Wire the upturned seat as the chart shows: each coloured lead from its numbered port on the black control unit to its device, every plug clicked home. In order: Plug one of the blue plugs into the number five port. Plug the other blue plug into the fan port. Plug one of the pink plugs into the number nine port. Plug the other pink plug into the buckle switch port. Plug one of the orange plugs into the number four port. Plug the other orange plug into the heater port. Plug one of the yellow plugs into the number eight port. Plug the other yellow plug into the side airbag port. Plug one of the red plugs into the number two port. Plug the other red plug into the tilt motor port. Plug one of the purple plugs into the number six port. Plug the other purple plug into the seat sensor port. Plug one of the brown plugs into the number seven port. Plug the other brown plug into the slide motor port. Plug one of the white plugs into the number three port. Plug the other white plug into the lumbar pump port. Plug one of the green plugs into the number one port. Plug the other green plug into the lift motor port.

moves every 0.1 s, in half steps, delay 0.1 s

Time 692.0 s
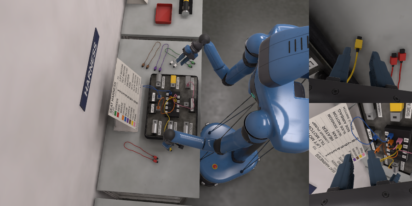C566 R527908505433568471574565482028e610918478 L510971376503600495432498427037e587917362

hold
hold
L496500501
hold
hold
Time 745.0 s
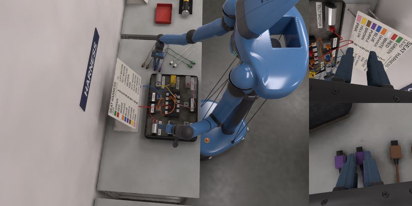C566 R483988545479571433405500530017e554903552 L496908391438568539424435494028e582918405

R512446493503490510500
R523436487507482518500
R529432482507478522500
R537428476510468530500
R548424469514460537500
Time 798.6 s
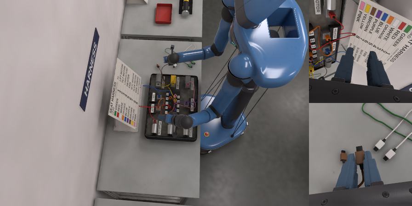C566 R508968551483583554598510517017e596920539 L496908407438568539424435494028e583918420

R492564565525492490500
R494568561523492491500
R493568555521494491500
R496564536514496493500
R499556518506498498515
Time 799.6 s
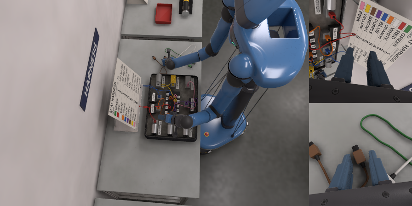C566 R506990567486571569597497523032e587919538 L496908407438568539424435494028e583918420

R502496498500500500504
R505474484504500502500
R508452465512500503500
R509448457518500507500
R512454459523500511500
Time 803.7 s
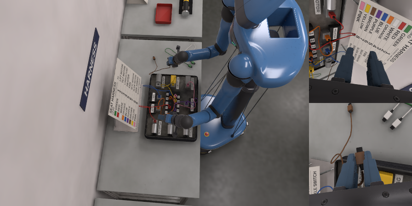C566 R511943522464590524593534511017e599920539 L496908407438568539424435494028e583918420

R516470375443508491500
R516476371443504487500
R516480369443502485500
R516482371445500483500
R516482371449496483500
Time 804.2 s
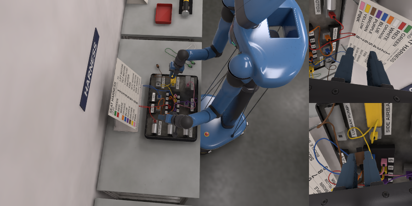C566 R516936487473594477596525489017e592919535 L496908407438568539424435494028e583918420

R516482371453494483500
R516492375459494482500
R514524395465492482500
R509558421469492484500
R505568458479496489500
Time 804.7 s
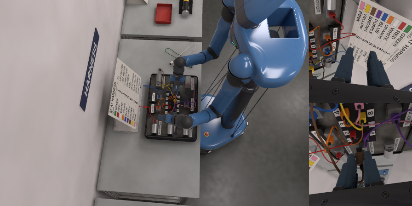C566 R520937455491581442599504490017e588918531 L496908406438568539424435494028e583918420

R501560486490498495500
R500536500
R500512502498500500500
hold
hold
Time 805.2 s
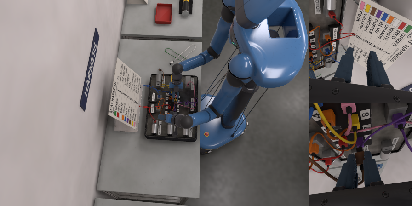C566 R520948452495576436600500492017e589919532 L496908407438568539424435494028e583918420

R523508487500498498500
R545518477500496496500
R533530484500496498500
R512538495
R502538500
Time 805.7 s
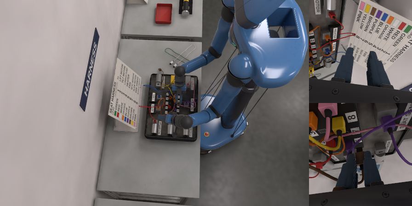C566 R527953448497576436600499494017e592919533 L496908407438568539424435494028e583918420

R496532502
R483522509
R471510516
R465502520
R467500518
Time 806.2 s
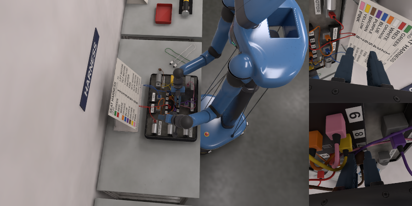C566 R523959451498576435600498495017e590919533 L496908406438568539424435494028e583918420

R483500509
R500500502
R506500500
hold
hold
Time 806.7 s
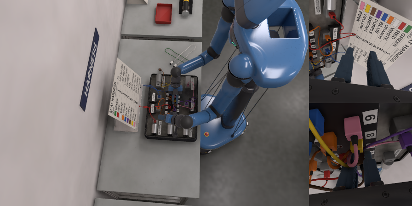C566 R520959452497576436600499494017e589919532 L496908407438568539424435494028e583918420

hold
R500506500
R500510500
R500514502
R500520500
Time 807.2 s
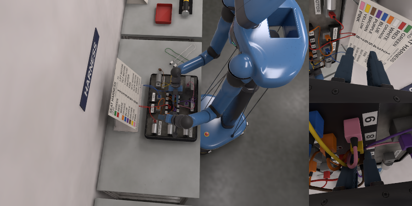C566 R520959452497576435600499495017e589919533 L496907407438568539424435494028e583917420

R500522500
R500524500
R500520500
hold
hold
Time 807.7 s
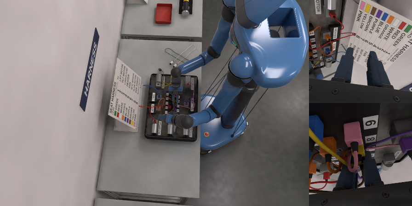C566 R520961452497576435600499495017e589919533 L497907407438568539424435494028e583918420

R500508500
R500502500502500498510
R500500500502500498507
hold
hold
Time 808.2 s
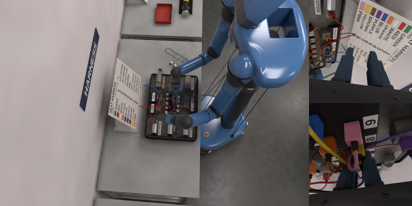C566 R520960452498576436600498495023e589919532 L496908406439568539424435494028e582918420

hold
hold
R498502498502500500500
R498502496516502499500
R500502496532502498500
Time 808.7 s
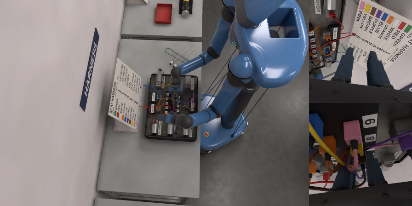C566 R520960452498580440600499494024e588919531 L496907407438568539424435494028e583918420

R500498494540502500500
R500496494542502499500
R500496494540502498500
R500498494536502498476
R500498496522502499500
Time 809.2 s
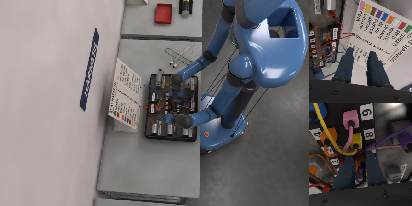C566 R520960451498596473600500492024e580915520 L496908407438568539424435494028e582918420

hold
hold
hold
R502502500500500500500
hold
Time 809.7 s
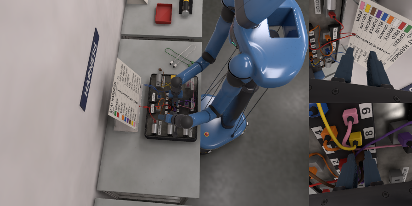C566 R520960451498597476600500492017e579914519 L496907407438568539424435494028e583918420

hold
R502506500
R502514500
R502524500
R502534500
R502536500
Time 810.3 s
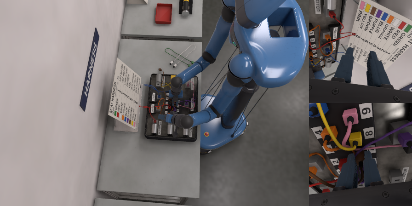C566 R520960451497597475600501492017e579914519 L497907407438568539424435494028e583917420

hold
hold
R500536502
R500538504
R502538502
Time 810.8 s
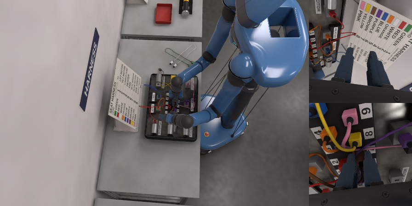C566 R520960451497596474600501492017e579915519 L497907407438568539424435494028e583918420

hold
R502538498
R500538496
R500536498
R498536502
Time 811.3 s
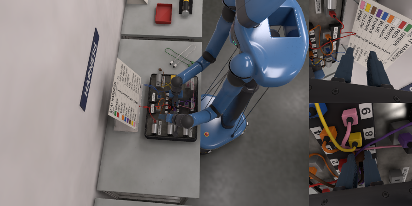C566 R520960450497597474600501492017e579914519 L497907407438568539424435494028e583918420

hold
R500536502
hold
hold
R500518500
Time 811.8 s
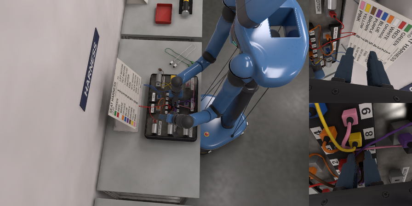C566 R520960451497596474600501492017e579915519 L497907407438568539424435494028e583918420

R500502500
R500494500
R500490498
hold
R500490498
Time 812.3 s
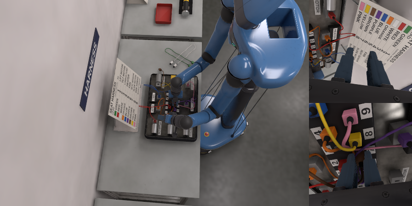C566 R520960451499597476600499492017e579915519 L496908406439568539424435494028e582918420

hold
hold
R500494498
R500498500500500502510
R500500500500500502509
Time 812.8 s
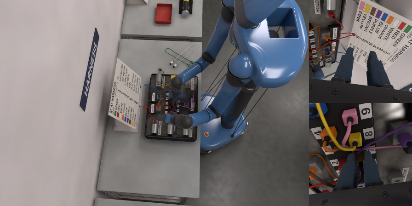C566 R520960451498597476600500492017e579914519 L496907407439568539424435494028e582917420

hold
R500500500500500500500
R500500500
R500484504
R503462510
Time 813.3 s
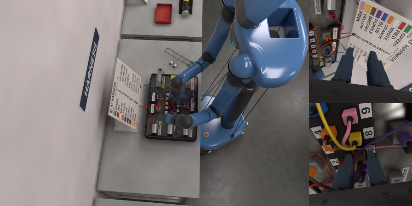C566 R520959451498597476600500492027e579914519 L496908407438568539424435494028e583918420

R507444516
R511436515
R525450509
R538470498500500500494
R537492482
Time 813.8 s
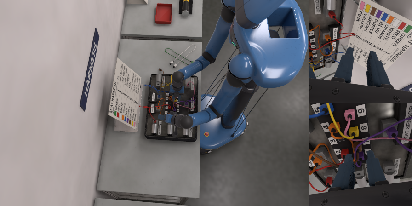C566 R524946453498597476600500492020e581915520 L496908407438568539424435494028e582918420

R526504472
R515506481
hold
hold
hold
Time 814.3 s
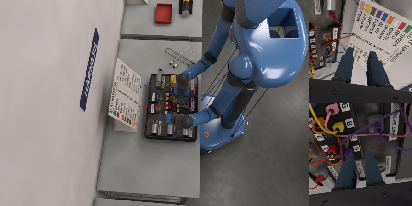C566 R529946449498597476600500492020e582915519 L496908406438568539424435494028e583918420

hold
R500504496498500500480
R500512492
R498520492498500500500
R493526490
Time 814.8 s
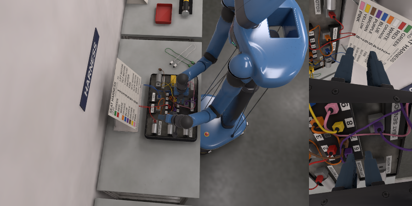C566 R529948448498597475600500492004e582915519 L496908407438568539424435494028e583918420

R493538490
R493546488
R493548490
R494544494
R498534498
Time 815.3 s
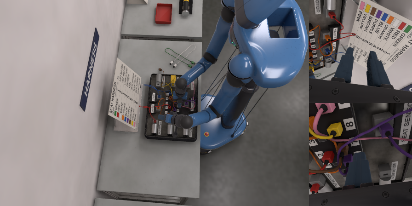C566 R527959445498597475600500492000e582915518 L496908407438568539424435494028e583918420

R500524500
R500514502
R500508504
R501504510
R503500518
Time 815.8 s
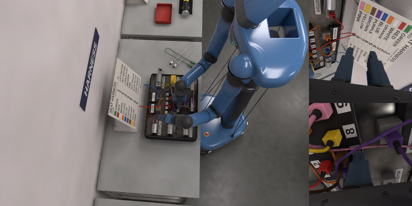C566 R527964446498597475600500492000e582915519 L496908407438568539424435494028e583918420

R503498522
R501498520
R503490514
R502476508500500500512
R502452504
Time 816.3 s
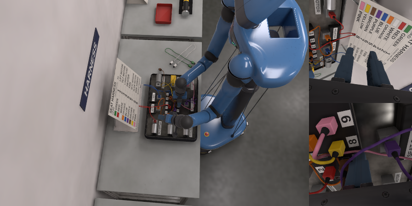C566 R528963451498597474600500492000e584916522 L496908407438568539424435494028e583918420

R500432504500500500524
R495424508
R485430513500500498514
R471456522
R462482526
